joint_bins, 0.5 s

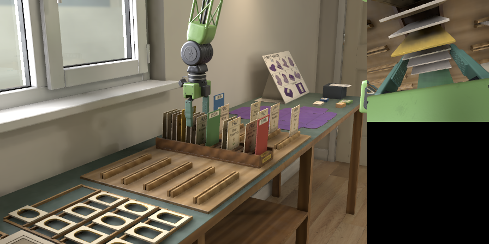R joints -14 54 111 0 15 2, 783 186 126, 0 0 -100, 22 -98 0, 99. Torso joints 816. Camera -266 1244 489, 71 -66 -24, -69 -73 -2

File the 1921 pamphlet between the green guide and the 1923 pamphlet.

129 121 129 128 134 127 255 128
